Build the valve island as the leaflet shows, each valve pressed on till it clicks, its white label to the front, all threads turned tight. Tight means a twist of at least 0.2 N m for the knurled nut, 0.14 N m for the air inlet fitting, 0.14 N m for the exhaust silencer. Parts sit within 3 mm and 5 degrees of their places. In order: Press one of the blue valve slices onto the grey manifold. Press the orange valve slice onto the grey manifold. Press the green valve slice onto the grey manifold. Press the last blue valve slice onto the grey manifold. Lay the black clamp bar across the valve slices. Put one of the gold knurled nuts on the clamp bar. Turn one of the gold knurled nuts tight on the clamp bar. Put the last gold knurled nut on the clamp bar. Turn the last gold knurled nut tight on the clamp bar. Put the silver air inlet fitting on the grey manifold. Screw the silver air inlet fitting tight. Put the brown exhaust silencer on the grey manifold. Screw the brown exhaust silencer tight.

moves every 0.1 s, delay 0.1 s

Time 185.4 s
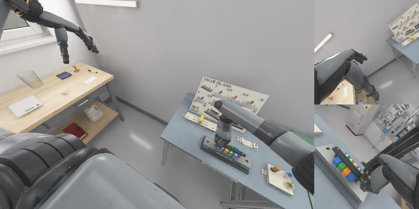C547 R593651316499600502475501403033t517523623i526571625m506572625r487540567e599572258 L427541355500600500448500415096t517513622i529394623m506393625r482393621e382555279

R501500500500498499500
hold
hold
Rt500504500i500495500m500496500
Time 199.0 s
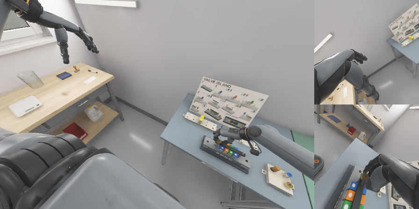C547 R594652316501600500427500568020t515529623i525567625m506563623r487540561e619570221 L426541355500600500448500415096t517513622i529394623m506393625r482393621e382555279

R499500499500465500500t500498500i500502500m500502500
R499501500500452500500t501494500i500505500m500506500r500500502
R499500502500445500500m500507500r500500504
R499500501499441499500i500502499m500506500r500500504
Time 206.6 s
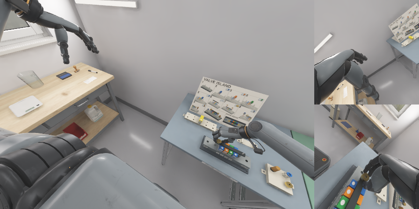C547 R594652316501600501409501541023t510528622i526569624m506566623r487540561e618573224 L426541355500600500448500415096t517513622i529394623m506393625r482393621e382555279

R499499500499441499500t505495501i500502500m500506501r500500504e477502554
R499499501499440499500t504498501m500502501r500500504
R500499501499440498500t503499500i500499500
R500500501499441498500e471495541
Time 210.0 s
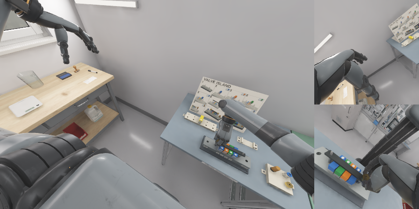C547 R594652316501600500451501413017t514530623i525562624m506563624r487542557e599574258 L426541355500600500448500415096t517513622i529394623m506393625r482393621e382555279

R499500500501507500500
R499500500501515500500
R499499500500518500500
R499499500500517500500t511534484r500501499
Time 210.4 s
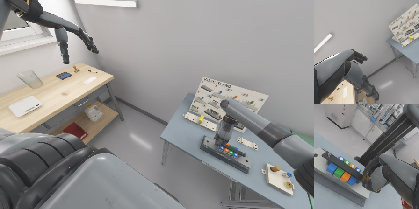C547 R594652316501600501442501418016t513530622i525562624m506563624r487542557e601574256 L426541355500600500448500415096t517513622i529394623m506393625r482393621e382555279

R499499501500511500500
hold
R498499501
Rt513534485m500481491
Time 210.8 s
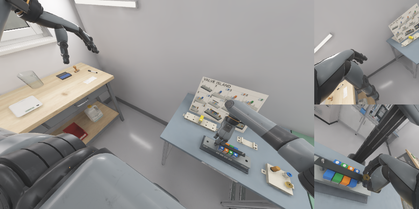C547 R594652316501600500430501428016t512531622i525561624m506564624r486543556e602575254 L426541355500600500448500415096t517513622i529394623m506393625r482393621e382555279

R498499501500502500500
R498499501501508500500
R498499501501515500500e508498493
R498499501500518501500
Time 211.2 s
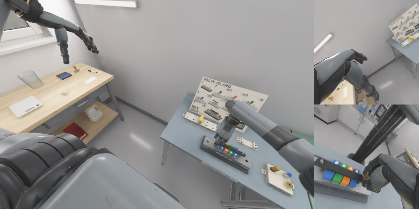C547 R594652316501600501428501431016t514530623i525561624m506563624r486543556e603575253 L426541355500600500448500415096t517513622i529394623m506393625r482393621e382555279

R498499502500518501500
R498499502501512500500
Rt512535484
hold
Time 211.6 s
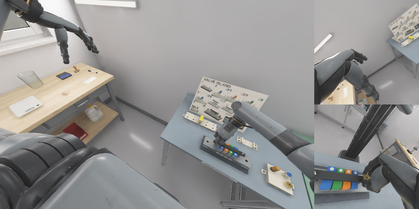C547 R594652316501600501415501448016t514530623i525561624m506564624r486543556e605575250 L426541355500600500448500415096t517513622i529394623m506393625r482393621e382555280

hold
R498499502500507500500
R498499502500514500500
R498499502500516501500
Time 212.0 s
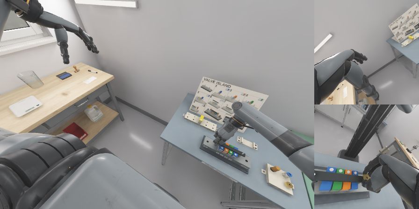C547 R594652315501600501413501451016t514530623i525561624m506564624r486543556e606575249 L426541355500600500448500415096t517513622i529394623m506393625r482393621e382555279

R499499503501516501500t513535484i499485494m500481490
R498499503501517500500
R498499503501516500500
R499499503500511500500
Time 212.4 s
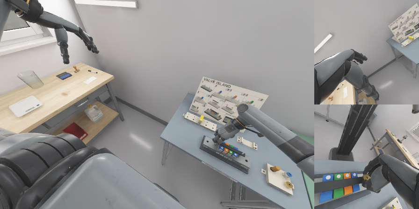C547 R594652316501600501404501471016t514530623i525561624m506564624r486543556e609575244 L426541355500600500448500415096t517513622i529394623m506393625r482393621e382555280

hold
Rt514535484i499486495m500479490
Rt504531485i499485495m500477489
R499498505501502500500t501530486
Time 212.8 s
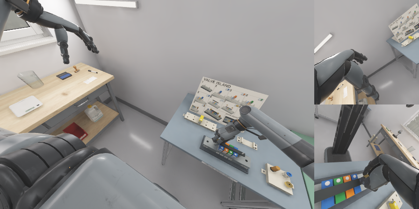C547 R594652315501600500402500479011t525535622i525559623m506564624r486543556e610576242 L426541355500600500448500415096t517513622i529394623m506393625r482393621e382555280

R502498506501508499500t494521489i499486494m500481492e504496495
R503498506501515500500i499486494m500482492e507495490
R503498506501518500500t493519490
R503498507501517500500t494520490i499485494m500480491
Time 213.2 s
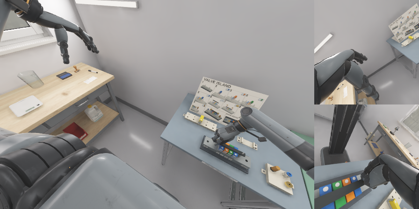C547 R593653315500600500401500490000t528546618i524556623m506561624r486543556e612575240 L427541355500600500448500415096t517513622i529394623m506393625r482393621e383555280

R504499507501511500500t495521489
R504499507502505499500i499484493m500479490
Rt495522488
hold
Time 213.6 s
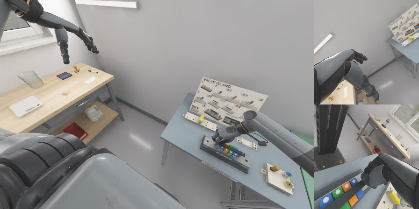C547 R593652315500600500400500505000t528546619i524556623m506560625r486543556e614575236 L427541355500600500448500415096t517513622i529394623m506393625r482393621e383556280

Rt496521489
Rt495512494i499491496m500487493r500499503
Rt493492502i500505500m500501498r500497506
Rt492477505i501514501m500510500r500499507
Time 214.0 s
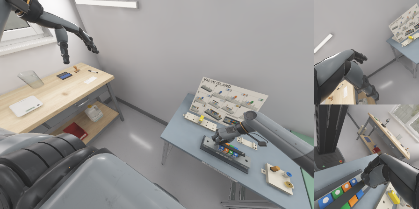C547 R593652315500600500400500505000t528546619i524556624m506560625r487542558e614575235 L427541355500600500448500415096t517513622i529394623m506393625r482393621e383556280

Rt492474505i501514501m500512500r500498507
Rt489470506r500499505
Rt487468505m500504500
Rt485466504
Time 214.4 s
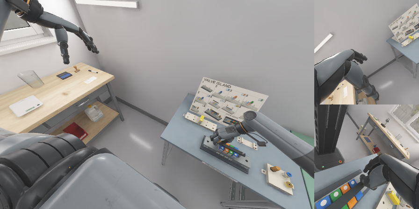C547 R592652315500600500400500506015t528540620i526571625m506572624r487540566e615575235 L427541355500600500448501415096t517513622i529394623m506393625r482393621e383556280

Rt483464503m500499500
Rt481462502
Rt479462501
Rt494497499
